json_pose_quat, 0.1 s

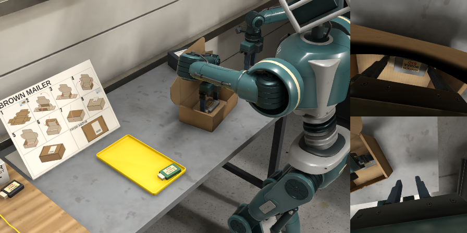R 389 -216 160, 1 0 -100, 0 -100 0, 36. L 459 -29 26, 0 -1 -100, 16 -99 1, 106. Base. Camera -489 1277 1120, 54 -61 -59, -76 -65 -1
{"right": {"position": [0.389, -0.216, 0.160], "rotation": [0.002, -1.000, 0.001, -0.003], "gripper": 0.036}, "left": {"position": [0.459, -0.029, 0.026], "rotation": [0.004, 0.997, 0.081, -0.001], "gripper": 0.106}, "base": [0.000, 0.000, 0.000]}

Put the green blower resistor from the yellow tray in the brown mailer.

{"left": {"position": [0.457, -0.026, 0.059]}}
